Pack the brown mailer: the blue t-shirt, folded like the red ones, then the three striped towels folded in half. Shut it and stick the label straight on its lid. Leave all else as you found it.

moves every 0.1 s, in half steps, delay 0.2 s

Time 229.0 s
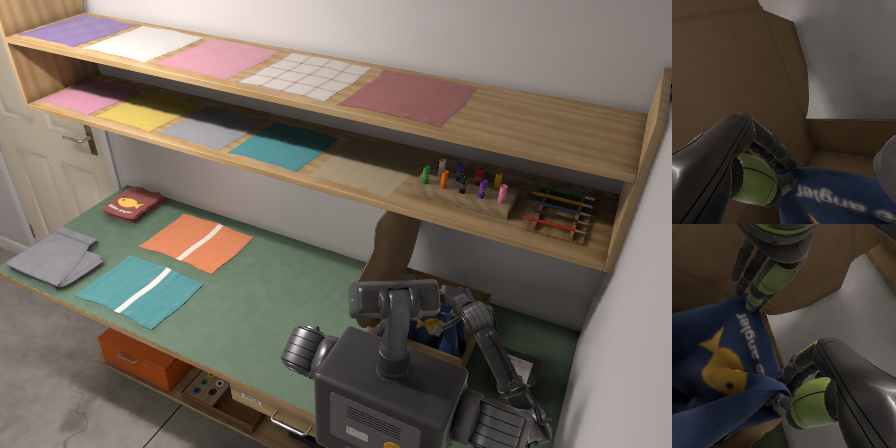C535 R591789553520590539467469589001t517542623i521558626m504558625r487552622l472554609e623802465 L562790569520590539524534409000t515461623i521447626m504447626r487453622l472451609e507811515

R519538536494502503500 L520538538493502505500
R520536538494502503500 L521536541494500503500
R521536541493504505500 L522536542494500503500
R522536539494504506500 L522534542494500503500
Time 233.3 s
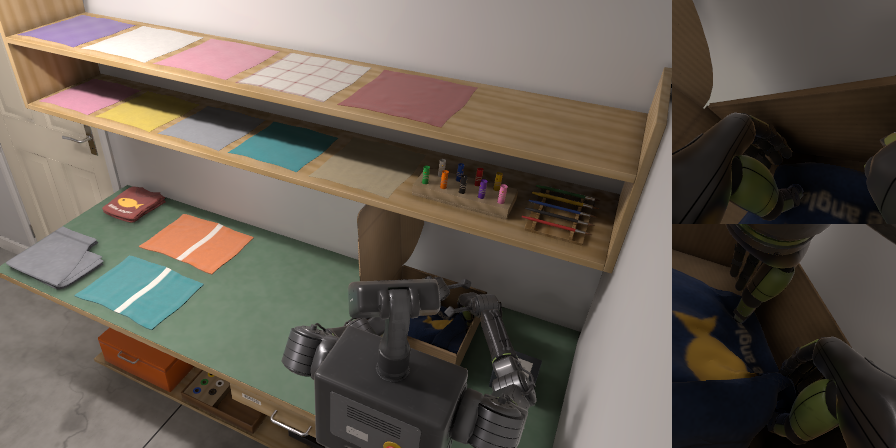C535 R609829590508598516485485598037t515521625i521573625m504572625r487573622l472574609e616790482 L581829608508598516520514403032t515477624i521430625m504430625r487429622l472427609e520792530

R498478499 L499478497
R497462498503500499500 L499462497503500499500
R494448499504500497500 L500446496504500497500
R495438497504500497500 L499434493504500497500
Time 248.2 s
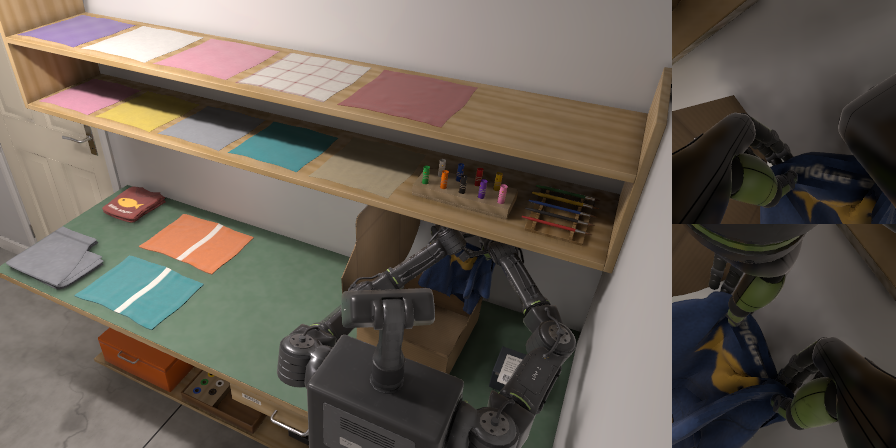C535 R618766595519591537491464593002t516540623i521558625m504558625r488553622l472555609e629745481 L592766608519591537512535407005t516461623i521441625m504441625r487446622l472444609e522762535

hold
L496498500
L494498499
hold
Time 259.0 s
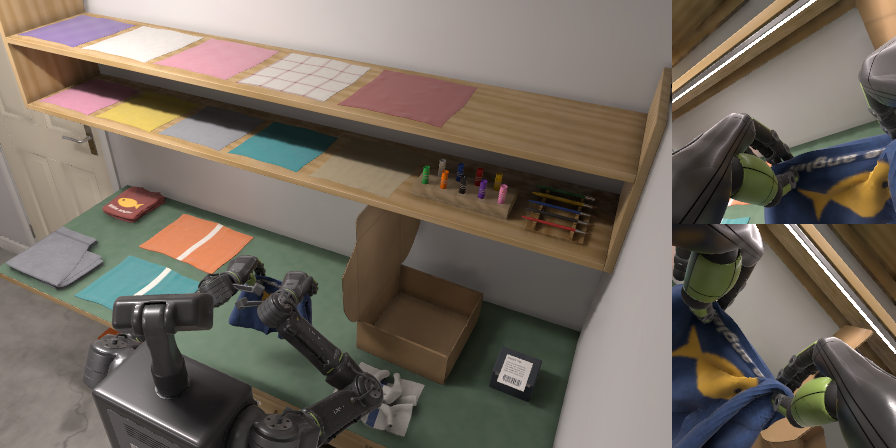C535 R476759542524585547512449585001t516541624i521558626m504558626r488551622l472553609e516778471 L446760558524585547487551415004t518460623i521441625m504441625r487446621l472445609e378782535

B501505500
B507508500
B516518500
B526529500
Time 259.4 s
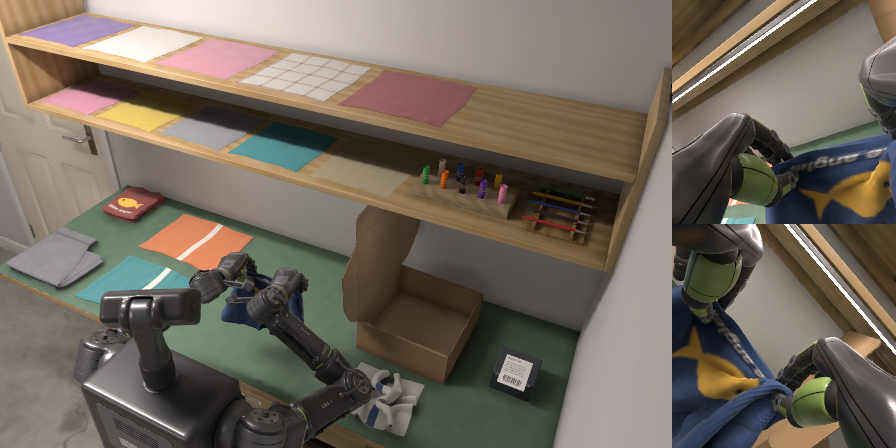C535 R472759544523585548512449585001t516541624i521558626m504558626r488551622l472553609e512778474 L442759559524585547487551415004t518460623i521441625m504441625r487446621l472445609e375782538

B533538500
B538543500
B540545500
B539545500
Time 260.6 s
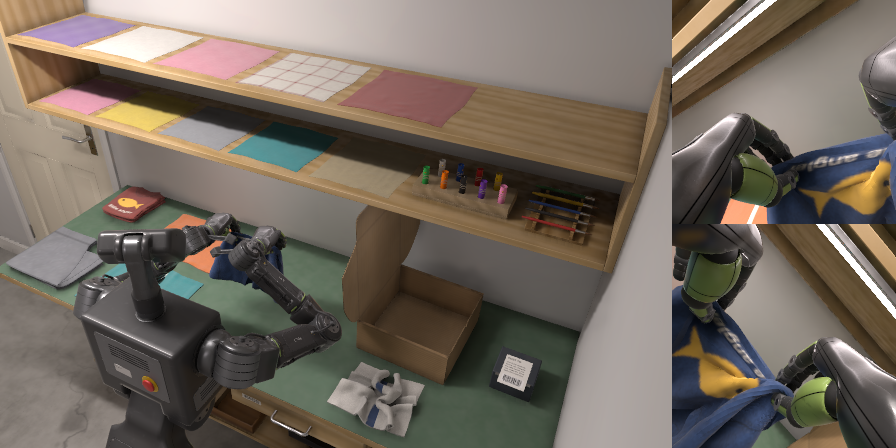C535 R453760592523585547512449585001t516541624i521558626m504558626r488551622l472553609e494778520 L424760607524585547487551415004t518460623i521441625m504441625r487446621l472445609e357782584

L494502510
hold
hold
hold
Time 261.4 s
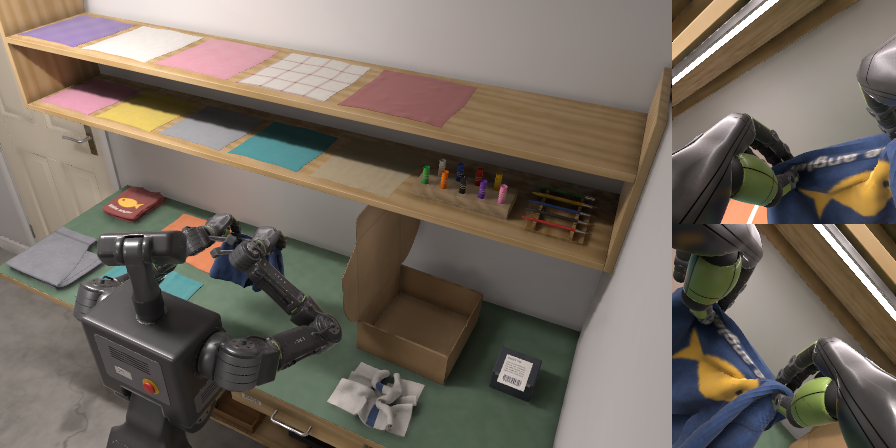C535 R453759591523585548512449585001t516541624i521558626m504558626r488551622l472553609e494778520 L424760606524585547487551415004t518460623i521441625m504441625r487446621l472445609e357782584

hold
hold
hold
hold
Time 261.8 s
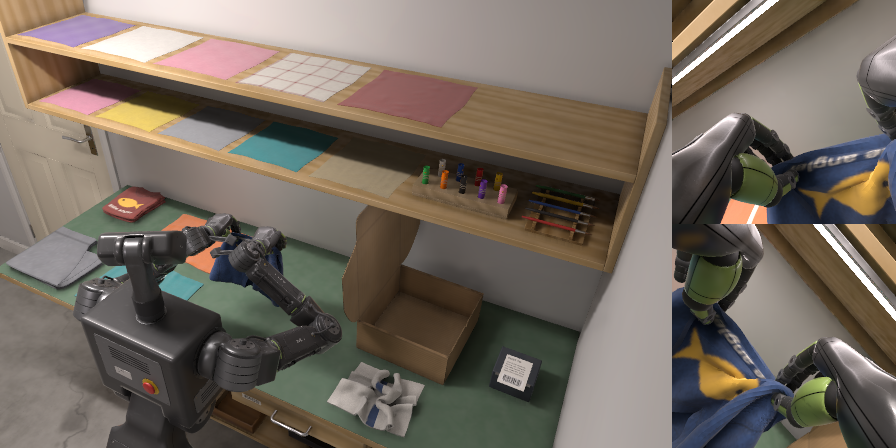C535 R453760591523585548512449585001t516541624i521558626m504558626r488551622l472553609e494778520 L424760606524585547487551415004t518460623i521441625m504441625r487446621l472445609e357782584

hold
hold
hold
hold
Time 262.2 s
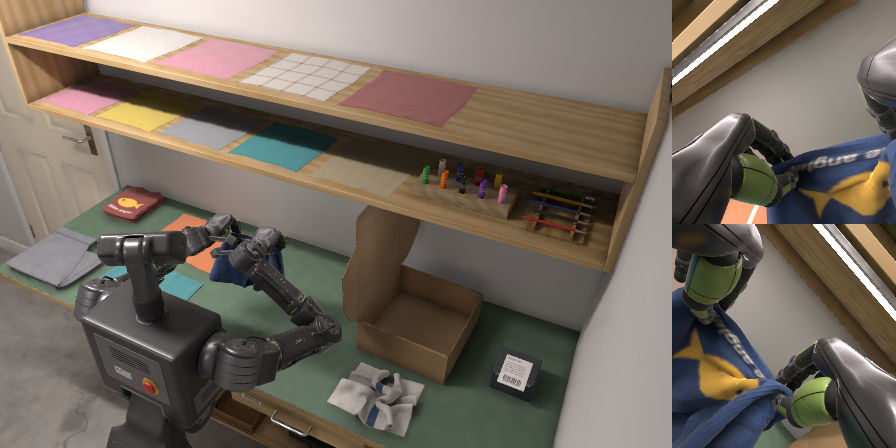C535 R453760591523585548512449585001t516541624i521558626m504558626r488551622l472553609e494778520 L424760606524585547487551415004t518460623i521441625m504441625r487446621l472445609e357782584

hold
hold
hold
hold
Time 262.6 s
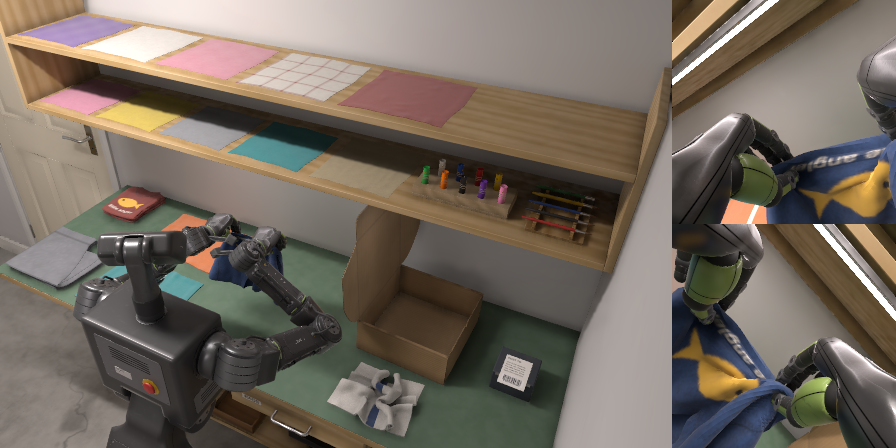C535 R453760591523585548512449585001t516541624i521558626m504558626r488551622l472553609e494778520 L424760606524585547487551415004t518460623i521441625m504441625r487446621l472445609e357782584

hold
hold
hold
hold
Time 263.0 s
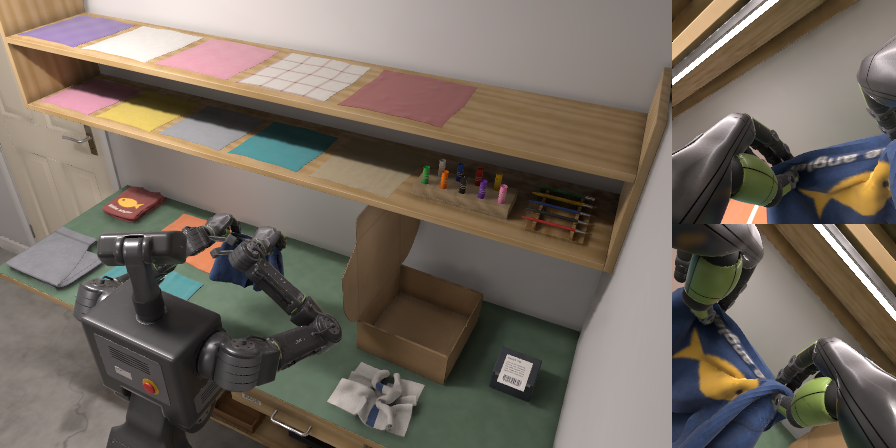C535 R453760591523585548512449585001t516541624i521558626m504558626r488551622l472553609e494778520 L424760606524585547487551415004t518460623i521441625m504441625r487446621l472445609e357782584

hold
hold
hold
hold
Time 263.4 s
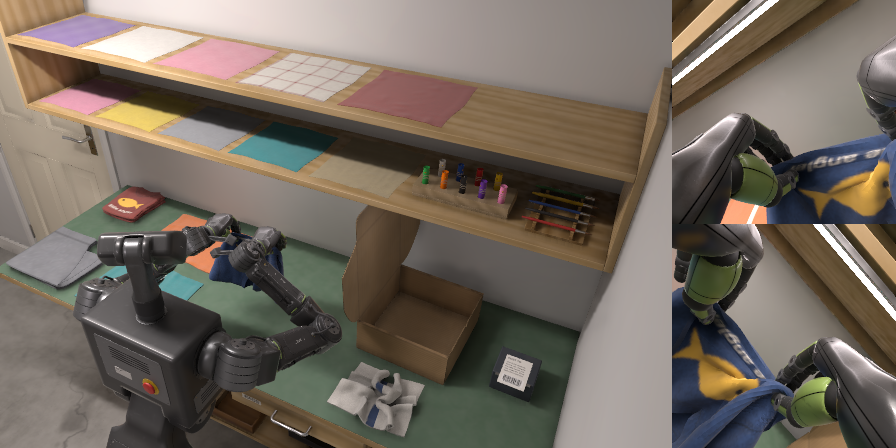C535 R453760591523585548512449585001t516541624i521558626m504558626r488551622l472553609e494778520 L424760606524585547487551415004t518460623i521441625m504441625r487446621l472445609e357782584

hold
hold
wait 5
R505498507 L503496506
R509498517499498497500 L506496517502500501500
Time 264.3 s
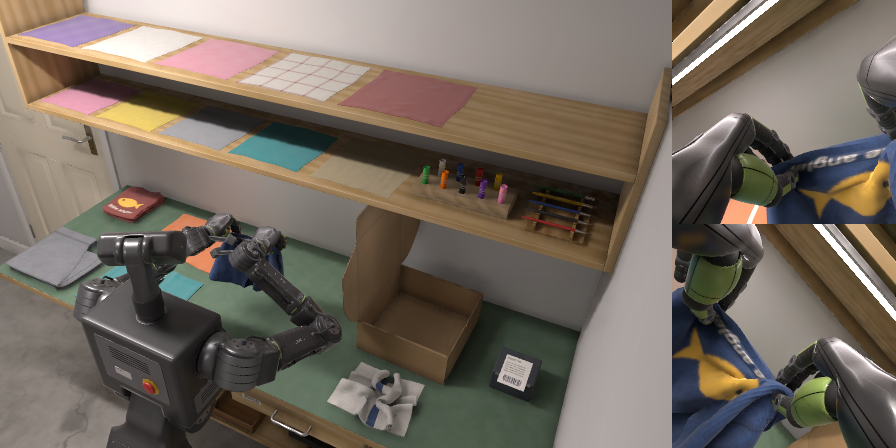C535 R453760591523585548512449585001t516541624i521558626m504558626r488551622l472553609e494778520 L424760606524585547487551415004t518460623i521441625m504441625r487446621l472445609e357782584

R517498532497494496500 L514498533502502501500
R522500547497492494500 L520500546501504503500
R527502558497490494500 L525500557501504503500
R530502565497488494500 L529500564503504502500
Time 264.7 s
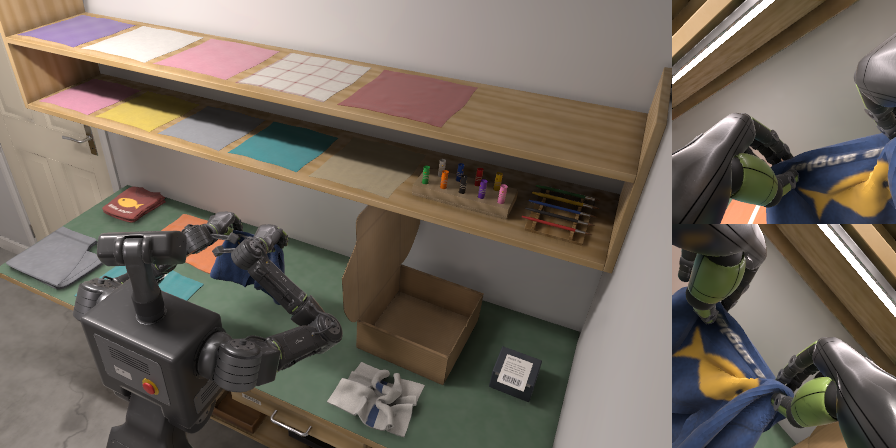C535 R455760596523585547509450586001t516541624i521558626m504558626r488551622l472553609e495777520 L426760611524585547485551415004t518460623i521441625m504441625r487446621l472445609e356782584

R532504566497488494500 L530504565503506502500
R531504563498488492500 L530504565503506504500e499488506
R530506562498486492500 L530506562503506504500
R530508562497486494500 L530506562503506502500
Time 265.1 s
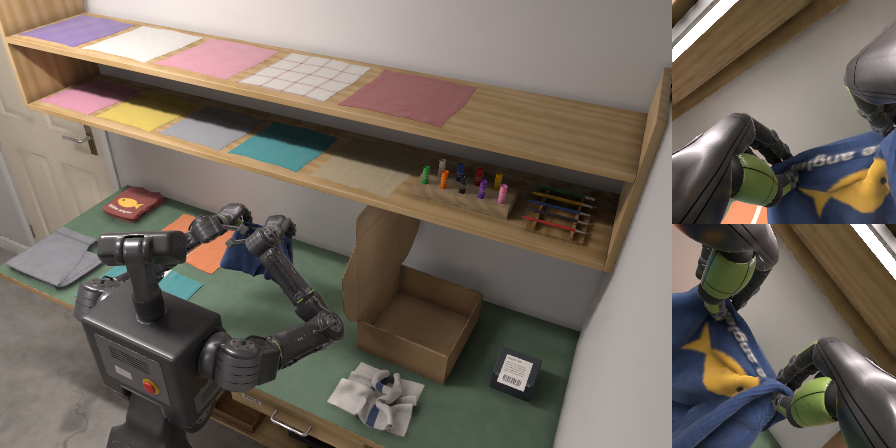C535 R461761610524585547499452588001t516541624i521558626m504557626r488551622l472553609e495774521 L432761625524585547481551416004t518460623i521441625m504442625r487446621l472445609e356780585

R531510560498488495500 L531508559503506502500
R531510559499488493500 L530510558503506502500
R531512559498486492500 L531512559503506502500
R531514560497486494500 L533516560503506502500
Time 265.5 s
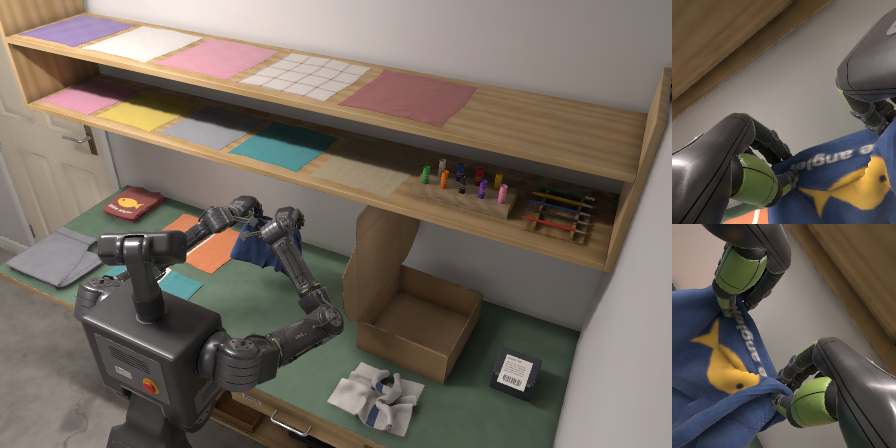C535 R467763624524585547489454588001t517541624i521558626m504557626r488551622l472553609e495771523 L439763639524585547476552418004t518460623i521441625m504442625r487446621l472445609e359778586

R534522562495486493500 L534524562503504502500
R537530566495484493500 L537530566503504502500
R537536566495484493500 L536536563503506502500e531486501
R534540562496484495500 L533542560503506502500e530486500
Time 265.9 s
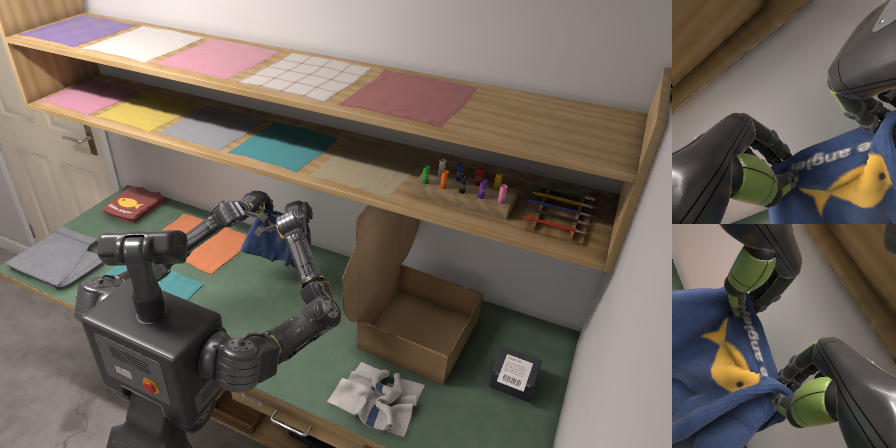C535 R473768638524586546477459588001t517541624i521558626m504557626r488551622l472553609e491765528 L445768652524585547472552420004t518460623i521441625m504442625r487446621l472445609e364776586

R526542551497484494500 L527544550503504502500
R521542537497486494500 L521544537502504501500
R513542518496488495500 L511544517501504503500
R503540502496490495500 L502544501501504503500
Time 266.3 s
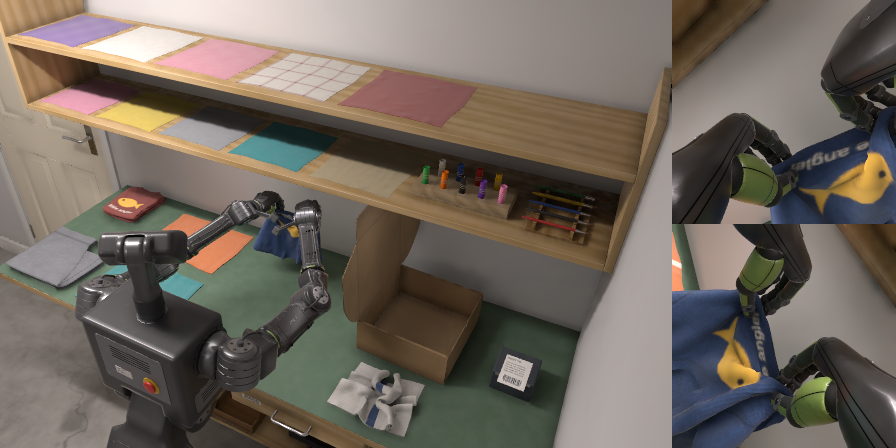C535 R480777650522586545465464587001t517541624i521558626m504557626r488551622l472553609e483759534 L452777665524585547468553421004t518460623i521441625m504442625r487446621l472445609e370774585

R494542483497494498500t500512496i499490497 L493544484
R487546470496496500500t499507498i499493498m500497499 L485542473499502502500
R482548458495498502500t499505498i499494498 L480546462498502503500
R477546451495498502500t499506498i500493498l500499500e531548469 L476546452498502503500
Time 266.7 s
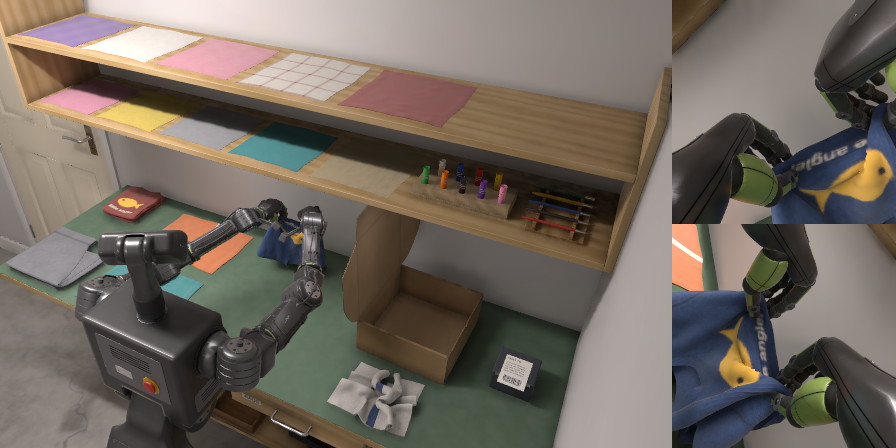C535 R480787651522588543459468585001t517541624i521558626m504557626r488551622l472553609e482764533 L452788665524585546465552422004t518460623i521441625m504442625r487446621l472445609e367780583

R474548444495498502500t499507498r500499500e535546462 L471548445496502503500
R472548439495496502500t499509497i500492497m500496498e530550459 L468546443
R469548437495496502500t500511496i499491497e525550459 L467546440496502503500e452534483
R467548436495498502500t500513495i499490497m500495498 L468546439e453530481
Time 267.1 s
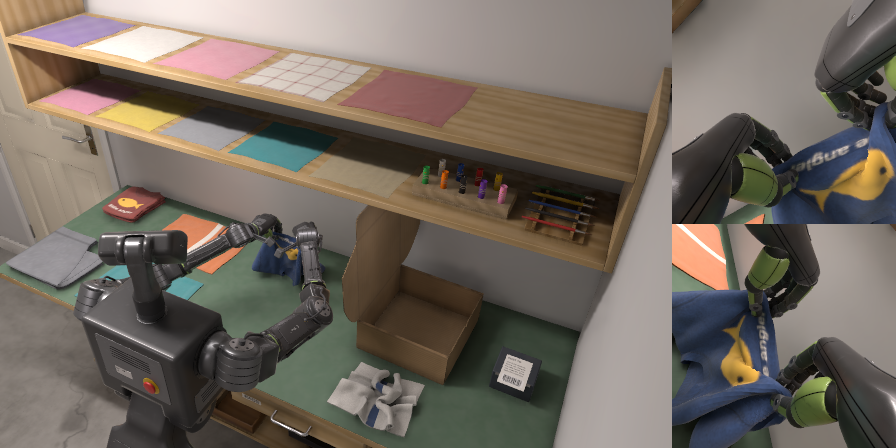C535 R475798640520589540458471586001t517541624i521558626m504557626r488550622l472552609e490775525 L446798654523587544463550422004t518460623i521441625m504442625r487446621l472445609e358789580

R469544440495498502500t500514494i499489496 L469542441498502503500
R471542441495496502500t500516494i499488496m500494498 L470542442498502503500
R472540443495498502500 L473540446496502503500
R475538447495500502500 L474538449
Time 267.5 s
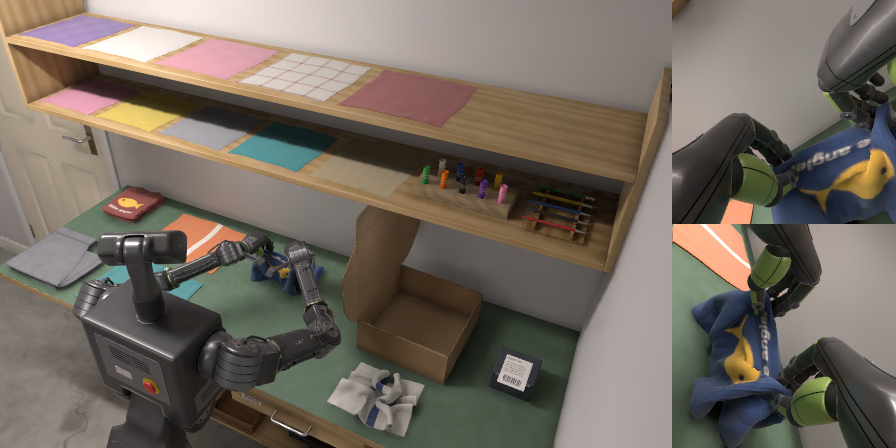C535 R468808627518591538456473586001t517541624i521557626m504556626r488550622l472552609e494784516 L440808641522588543460548422004t518460623i521441625m504442625r487446621l472445609e348796575

R475536447 L471536449496500503500
R473536446497500501500i500487495m501494497 L472536448
R471534445495500502500t500515494i500488496m501495497 L472534448e467516477
R472532443t500517493i500487495m501494497 L471534445497500501500
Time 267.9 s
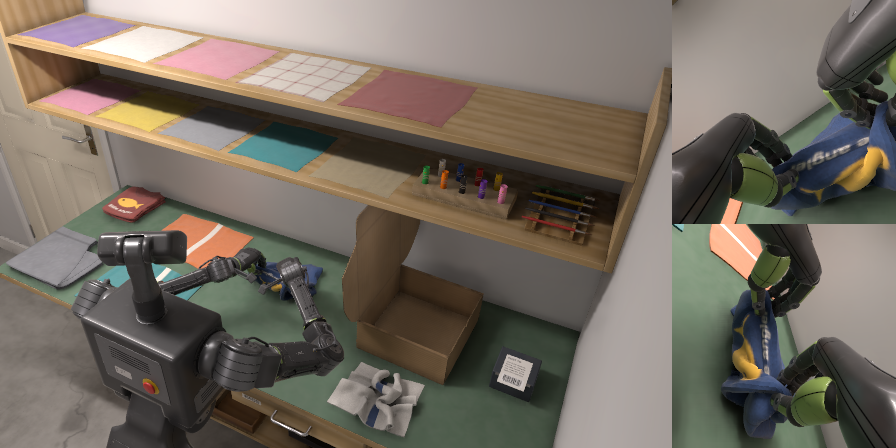C535 R462817616518592535456475586001t517541624i520558626m503556626r488550622l472552609e496792508 L434817630521589541459546421004t518460623i521441625m504442625r487446621l472445609e340801568

R472532443497498501500 L469530444496500503500
R472530443496498503500 L472530443
R475526447496500503500 L474526449
R477522455 L479522456497498501500
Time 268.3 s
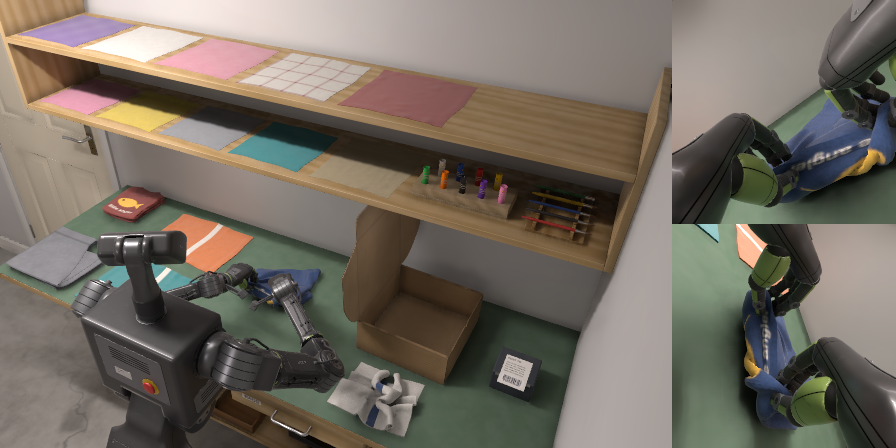C535 R456825604516593533456477587001t517541624i522558626m504556626r488550622l472552609e496798500 L428825618520590539459544420004t518460623i521441625m504442625r487446621l472445609e333805562

R483516468497500501500 L485514469
R491508479 L490508481
L493504492
Rt499511496i498490497m500496498 L497500496
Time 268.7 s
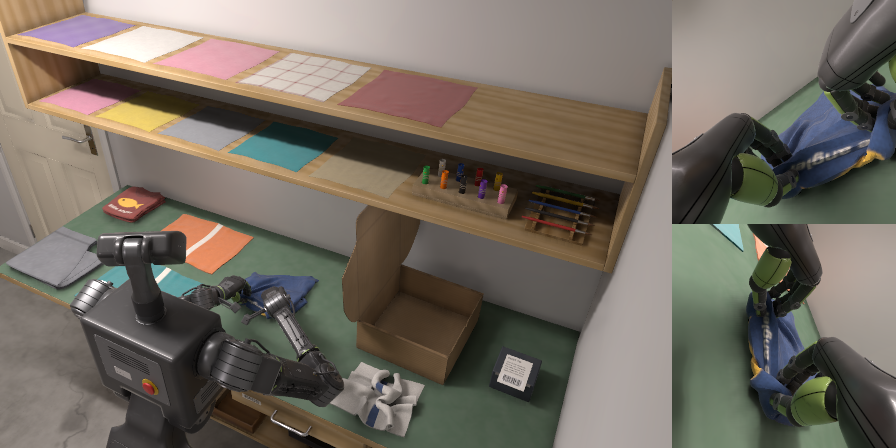C535 R452829596515594531456478587001t517541624i522558626m504556626r488550622l472552609e495802495 L424830610520590538459543419004t518460623i521441625m504442625r487446621l472445609e329807558

R499498497t499510496i499491497
R499498497t499507498i499492498m500497499
hold
hold
Rr500499500l500499500 L501498498
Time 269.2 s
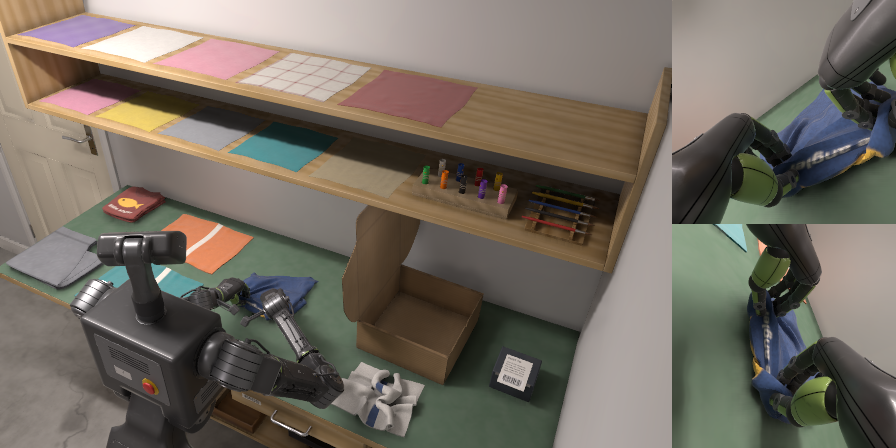C535 R451830595515594531456478587001t517540625i521558627m504556626r488550622l472552609e495802495 L423830609519590538459543419004t518460623i521441625m504442625r487446621l472445609e329807558

Rt499509497m500496498
L501498498
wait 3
R500498496t499508498m501497499 Lt498488496l500499500
R501498494t498500499i500499499m501503500r499508501l498507501 L497498496t498497498i500502498m500498499r500494501l500494501
R501498494t498488500i500510499m500512500r500514501l499518501 L496498495t497510501i500493500m500490500r501491500l500486501
R501498494t498482500i500515500m500515500r499525501l500521500 L494498494t497518501i500487500m500487500r501487500l500482500
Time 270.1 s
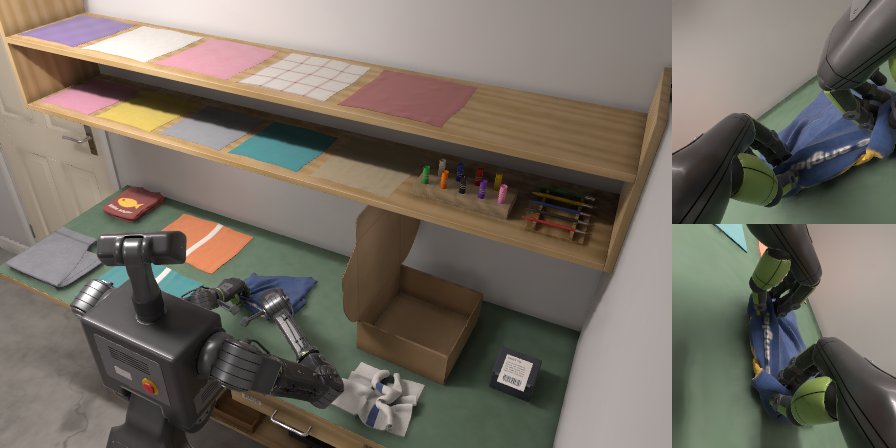C535 R452830595515594531456478587002t517540625i521558627m504556626r487550622l472552609e496802495 L423830609520590538459543419004t518461623i521441625m504441625r487445622l472444609e329807557

R499498493t499482500i500514499m500513500r500518500l501513500 L497496494t497519502i500487501m500488501r501491499e494494506
R499498493t500490500i500508500r500510499l501508499 L497496494t498512500i500492500m500494500r500490500l501493499e496494507
Ri500502499l501504499 L498498495t500504500i500498500m500498500r499493500e497498501
R500498496 L498500495l500499500e498500499
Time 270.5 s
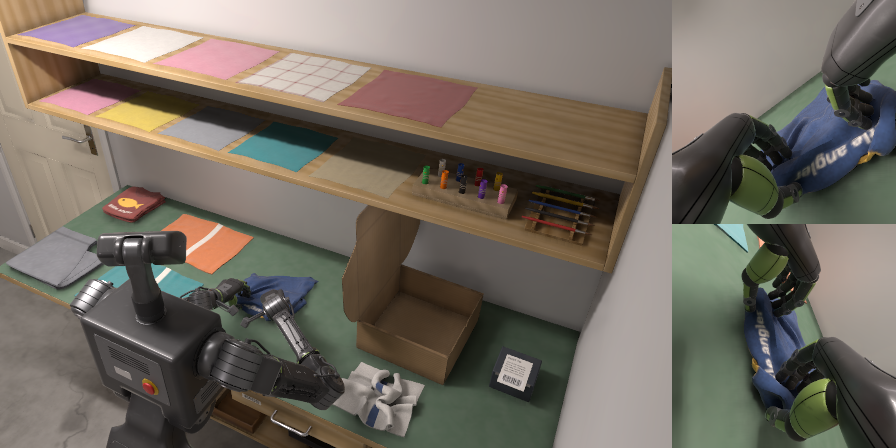C535 R452830594515594531456478587035t515522625i521572626m504571626r487573622l472571610e496802494 L422830608519590538459543419036t515479625i521428625m504428625r488432621l472426610e328806558

L498498495r500498500l500499500e498500499
R500498496l500501500
R500490496499504502500 L497490496499502502500
R501478494498506503500 L497480496498504503500
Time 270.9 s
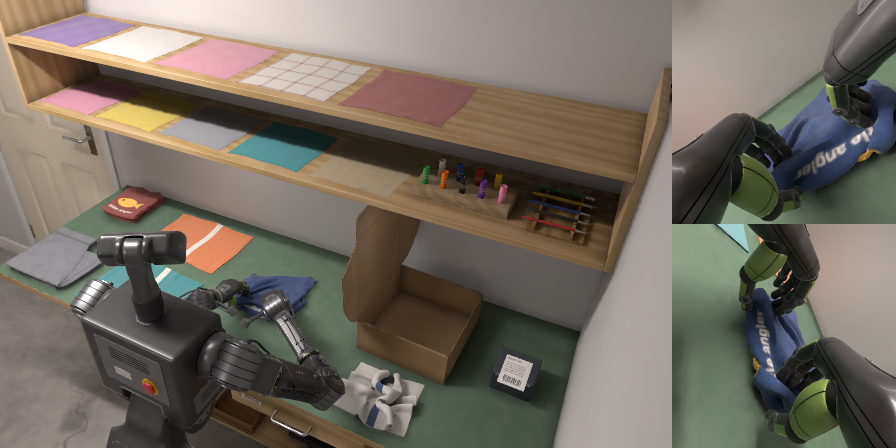C535 R452830593515594531456478587036t515521625i521572625m504572626r487572622l472574609e496802493 L422830608519590538459543419036t515479624i521428625m504428625r488427621l473425609e327806558

R501462494497512505500 L496464495497506505500
R504448493496518507500 L492452493494508506500
R508438493497524510500 L490442497493510508500
R512436495496526511500 L492438502492512510500
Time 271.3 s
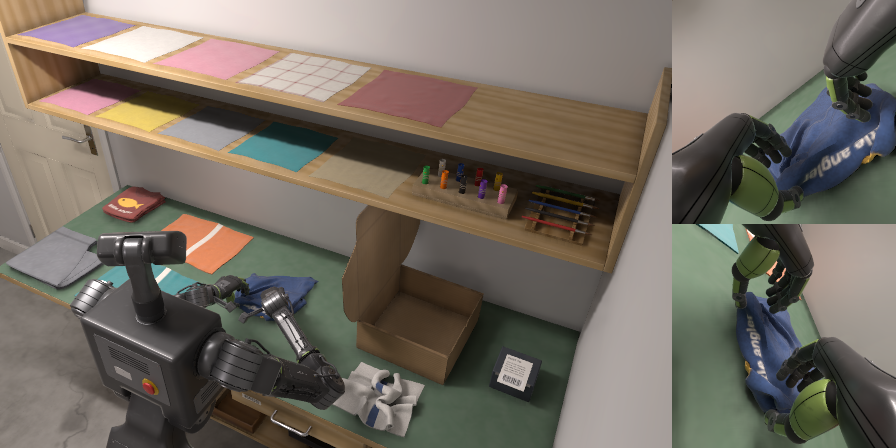C535 R452823592514595527465479591036t515521625i521573625m504572626r487572622l472575609e496801495 L421823607518592535454539420036t515479624i521428625m504428625r488427621l473425609e326803561

R516440500495526509500 L494440510490512510500
R521444507495528509500 L497444519490512510500
R528446516495530509500 L498448529490512510500
R532452520495528509500 L499450538489510508500
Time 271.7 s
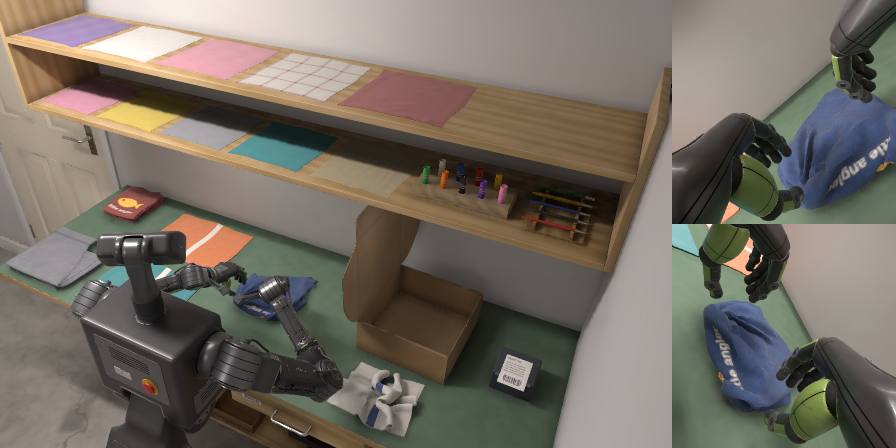C535 R456810592511597522485480597036t515521625i521573625m504572626r487572622l472575609e495799500 L419811609514595527445530422036t515479624i521428625m504428625r488427621l473425609e327796569

R537454528495528509500 L502452549489510508500
R542458532495528509500 L505456557491512509500
R542464535496526507500 L508460559491512509500
R538474530497522505500 L508468555492508507500
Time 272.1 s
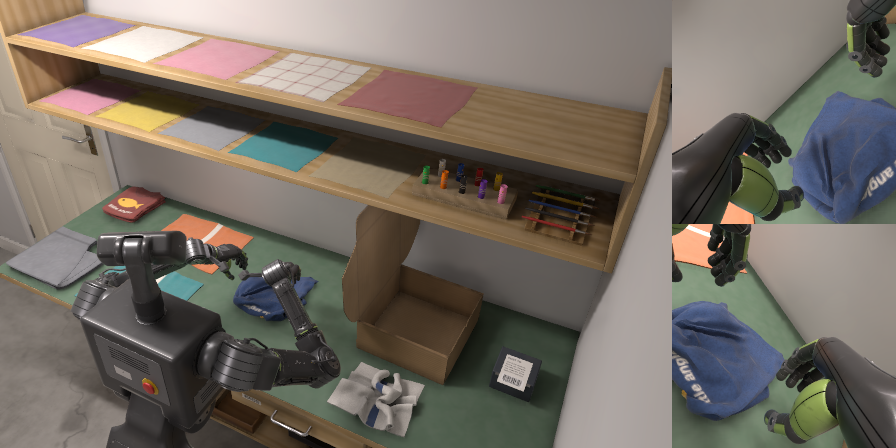C535 R463800598508598515508484598036t515521625i521573625m504572626r487572622l472575609e493794508 L419801620509598518438519424036t515479624i521428625m504428625r488427621l473425609e330787578

R530482521498516503500 L505478540495506504500
R517488514501508503500 L503486524
R509494505502504501500
L500494500500500500500
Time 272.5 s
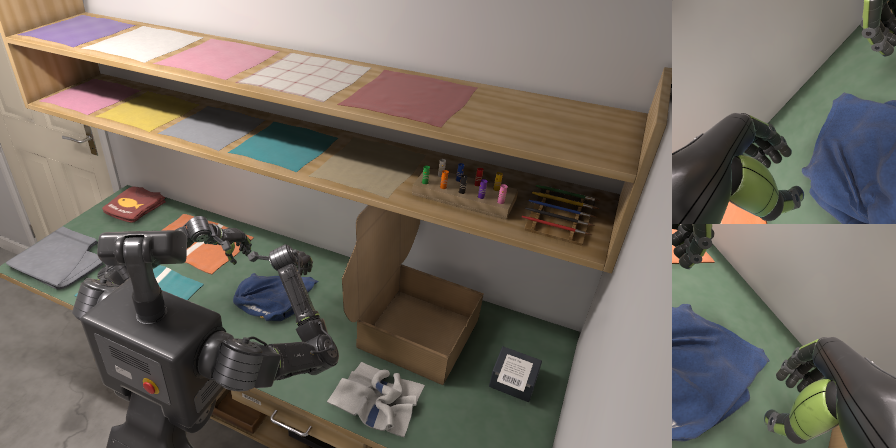C535 R470797604506599513520486597036t515521625i521573625m504572626r487572622l472575609e492791513 L420797629506599512433513427036t515479624i521428625m504428625r488427621l473425609e335782582

hold
L501498498
hold
hold
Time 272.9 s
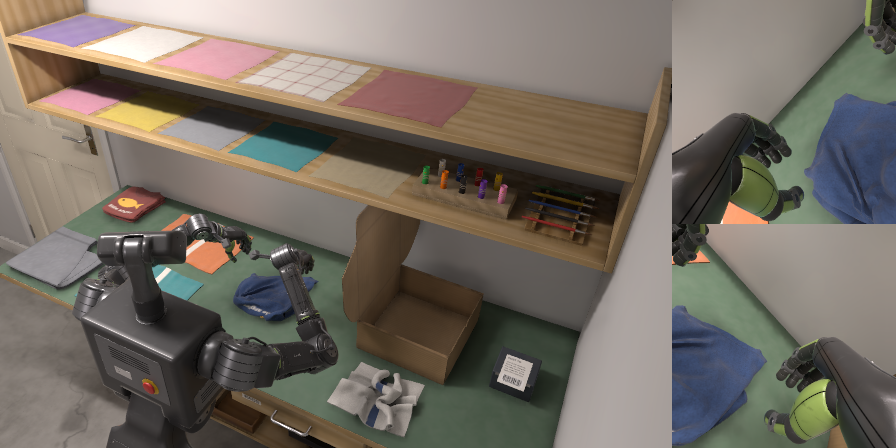C535 R470797604506599513521486597036t515521625i521573625m504572626r487572622l472575609e492790513 L420796629506599512433513427036t515479624i521428625m504428625r488427621l473425609e335782582

hold
L502500497
R501498498
hold
hold
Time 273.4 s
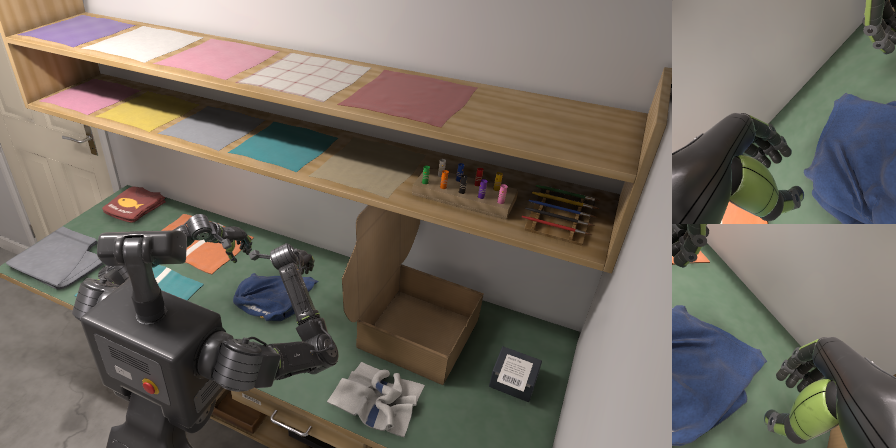C535 R470797604506599513521486597036t515521625i521573625m504572626r487572622l472575609e492791513 L420797629506599512433513427036t515479624i521428625m504428625r488427621l473425609e335782582

hold
B504501500
B513504500
B525507499
B533509499
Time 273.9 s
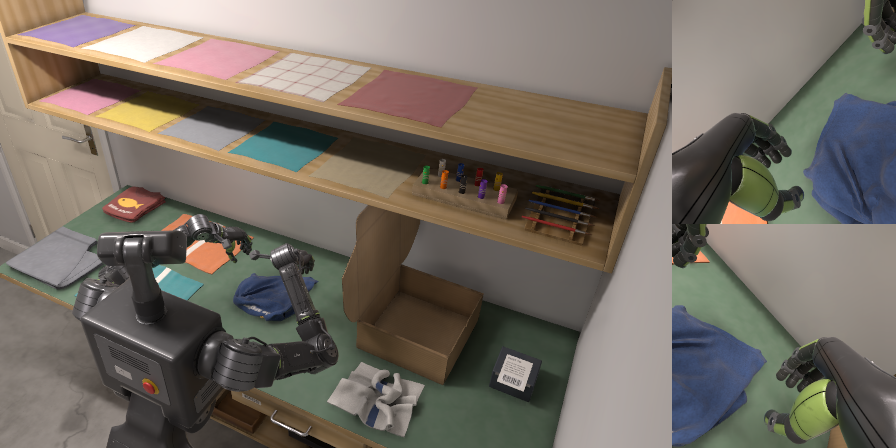C535 R470796604506599513521486597036t515521625i521573625m504572626r487572622l472575609e492790516 L421796630507599513433514427036t515479624i521428625m504428625r488427621l473425609e336782584

B533509499
B525507499
R499494490
hold
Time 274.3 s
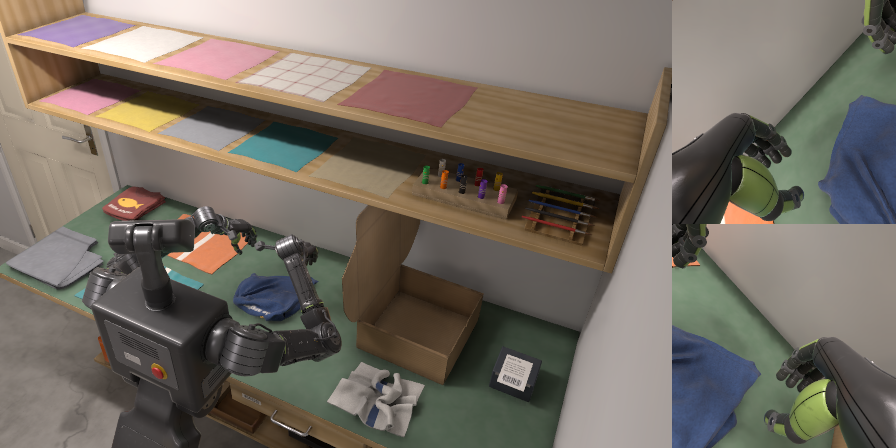C535 R474798620506599512521487597036t515521625i521573625m504572626r487572622l472575609e495790528 L424798645506599512433513427036t515479624i521428625m504428625r488427621l473425609e339782598

hold
R501496494500500500500
hold
hold
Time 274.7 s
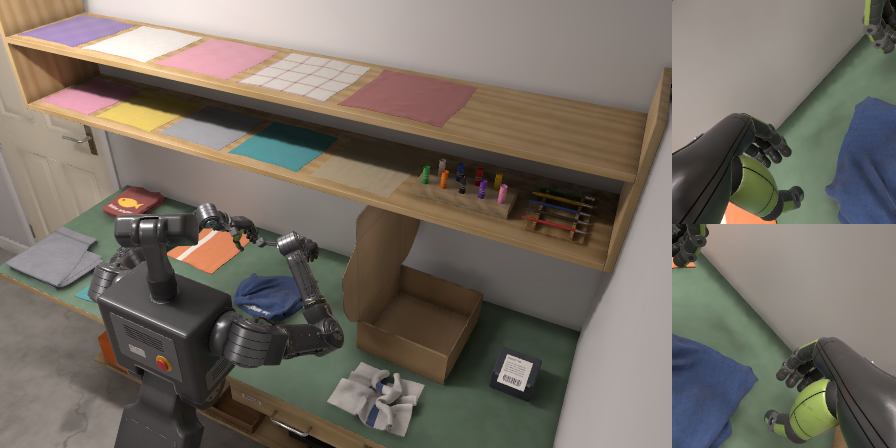C535 R473796618506599514521485597036t515521625i521573625m504572626r487572622l472575609e495791528 L424796643507599513433514427036t515479624i521428625m504428625r488427621l473425609e338782598

R501500503
hold
hold
hold
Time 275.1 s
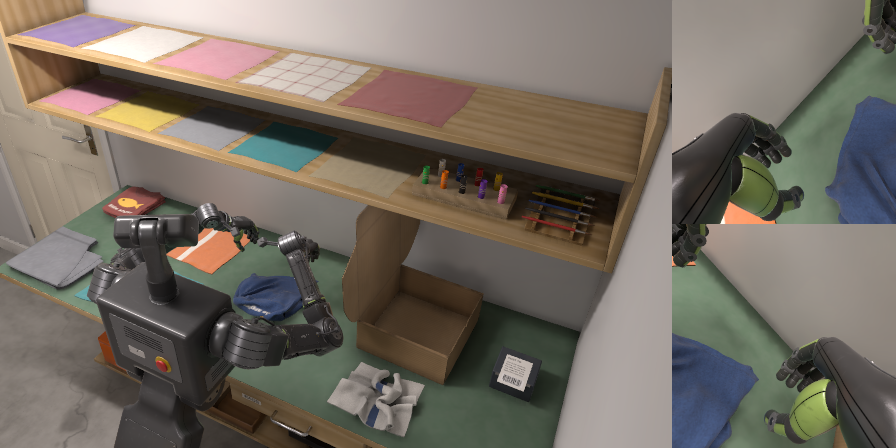C535 R474797620506599512521487597036t515521625i521573625m504572626r487572622l472575609e495790529 L424797646506599512433513427036t515479624i521428625m504428625r488427621l473425609e339782598

R501502503 L501502498500496500500
R501510510499500502500m500501500r500501500 L503510502497494501500
R504520518497500501500 L505520503497488501500
R505528524496502503500t500499500l500501500 L504528505497480501500t500499500
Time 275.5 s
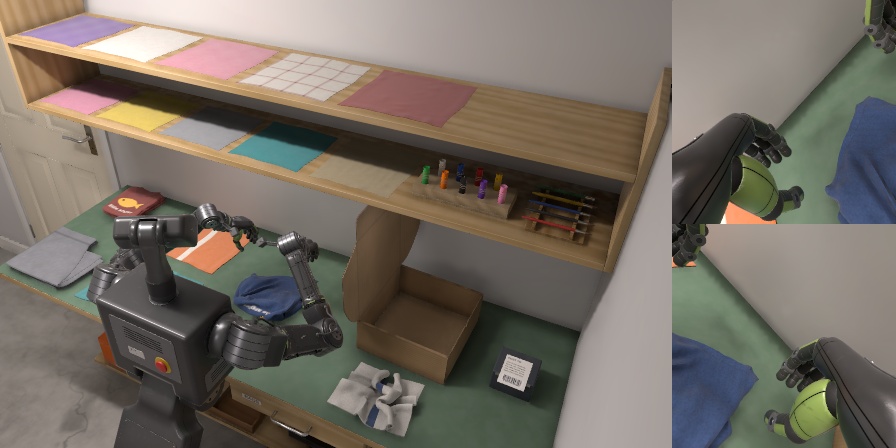C535 R474797620506599513521486597036t515521625i521573625m504572626r487572622l472575609e495790529 L424797645506599512434513426036t515479624i521428625m504428625r488427621l473425609e339782598

R504534530496502503500 L504536505495476502500
R506538535496502503500i500501500 L504542505493474501500
R506542538496502503500 L505544507495472502500
R505542540495502502500t500499500m500501500r500501500l500501500 L505544507495470502500t500499500l500501500
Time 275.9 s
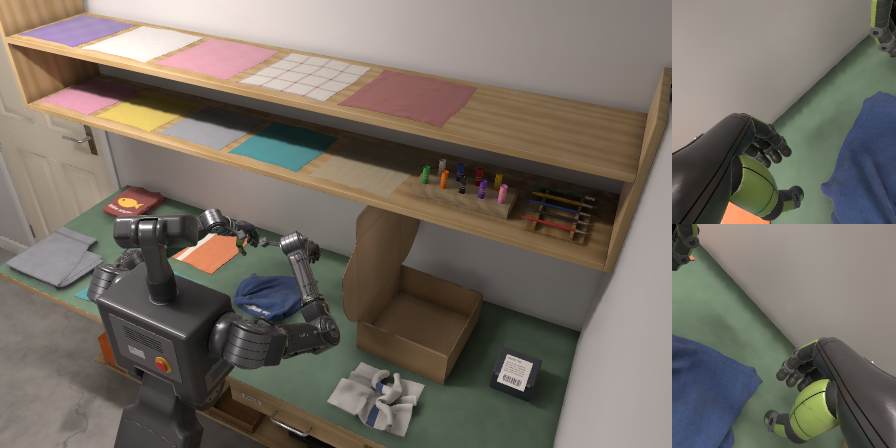C535 R475804626504599509522490597037t515521625i521573625m504573626r487573622l472575609e491790532 L425804646504599509446510416036t515478624i521428625m504428625r488427621l473425609e343786596

R506542538495502502500 L505542507495470502500i500501500m500501500
R506540538496504503500 L505542507495472502500
R505542537496504503500 L506542506495472502500
R505540537496502503500i500501500 L506542506495472502500t500499500r500501500
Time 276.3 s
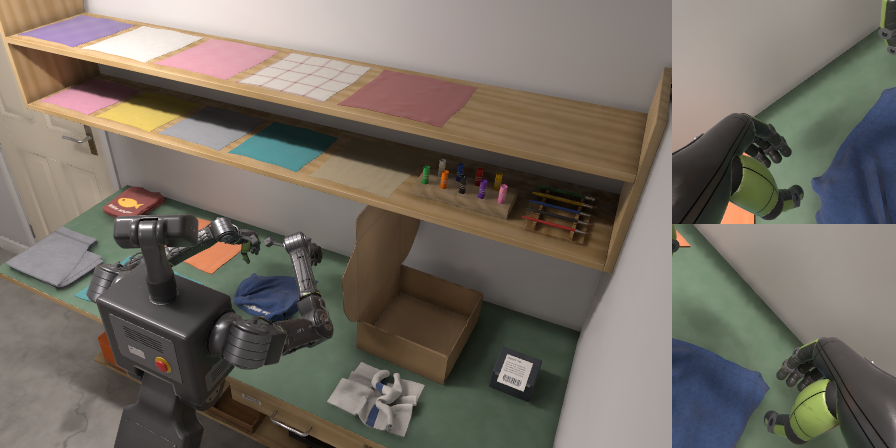C535 R476814635503600504524495597038t515520625i521573625m504574626r487574622l472576609e486788537 L426815649502600505466506406034t515478624i521428625m504428625r488427621l473426609e349790595

R505536532496502503500 L506538506495474502500t499500500
R505530528498502503500 L504532505495478502500
R503520520 L503522502497484501500t500501500
R501510510500500500500e492480514 L502512501500490500500
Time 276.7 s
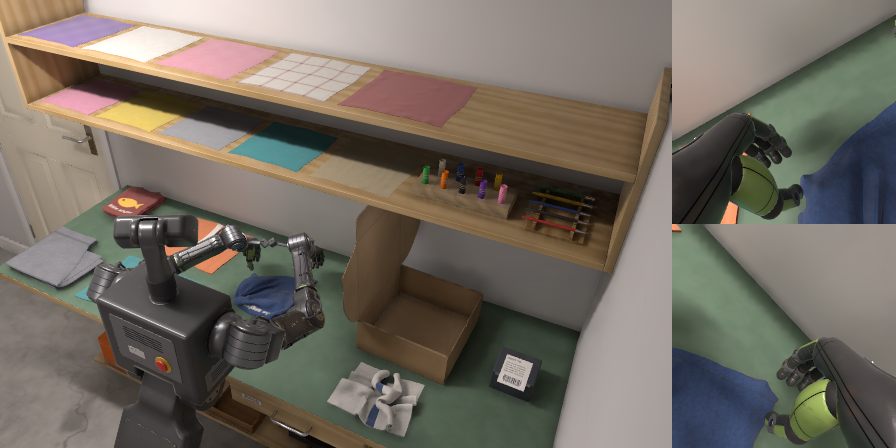C535 R476823643501600501526499597039t515520625i521574625m504574626r487574622l472576609e480783543 L427824650500600501485501401033t515477624i521429625m504429625r488428621l473426609e356793593

R501502503 L501504498500496500500
hold
R500498496
hold
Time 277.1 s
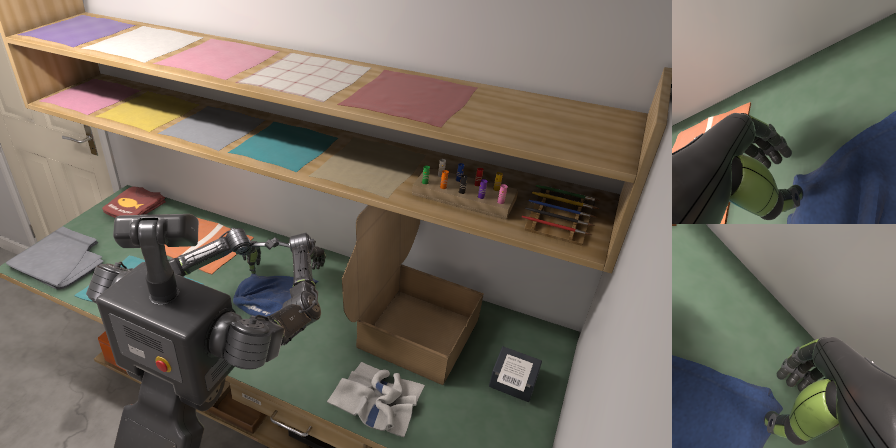C535 R477826646500600500526500597039t515520625i521574625m504574626r487574622l472576609e479781545 L427827651500600500491500400034t515478624i521429625m504429625r488428621l473426609e357793592

hold
hold
hold
L498494499
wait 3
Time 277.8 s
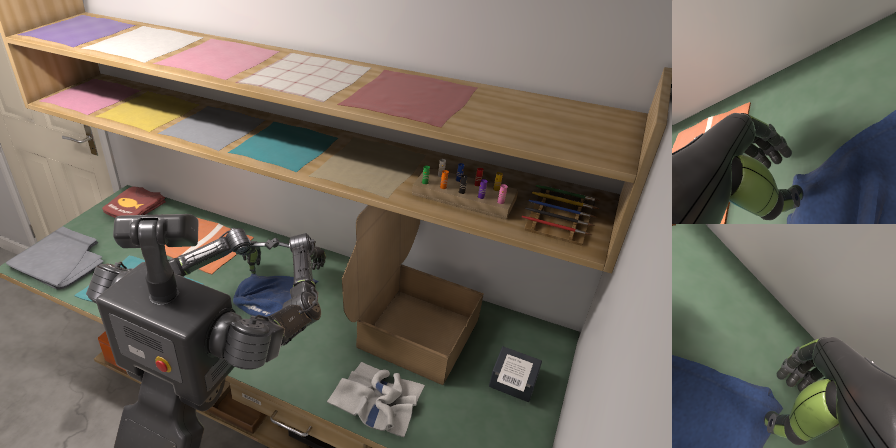C535 R477826646500600500526500597039t515520625i521574625m504574626r487574622l472576609e479781545 L427826651500600500491500400034t515478624i521429625m504429625r488428621l473426609e357793592

R501502498 L502502497
R501508498e500492504 L503510495
R499520497499500502500e501490507 L502520492
R501528498e498490508 L503528490497500501500
